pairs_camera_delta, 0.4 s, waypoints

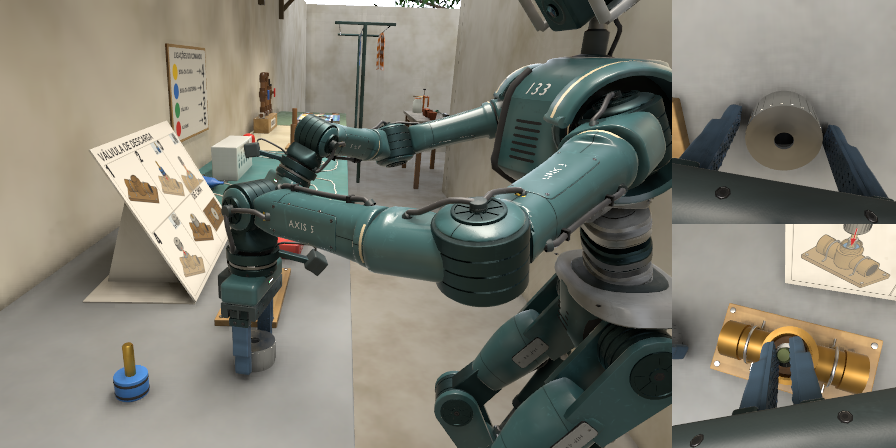R -138 28 861, -50 86 4, -43 -29 85, 12. L -114 175 697, -3 95 30, -20 29 -94, 74. Base. Camera 1203, 3 -95 -31

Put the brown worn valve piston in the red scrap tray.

R: position x=+1 y=-37 z=-12 grip=-12 | L: position x=-2 y=-42 z=-15 rotation rx=-0.5 ry=+4.7 rz=+2.3 | base forward=+0 left=+0 turn_left=+0.0
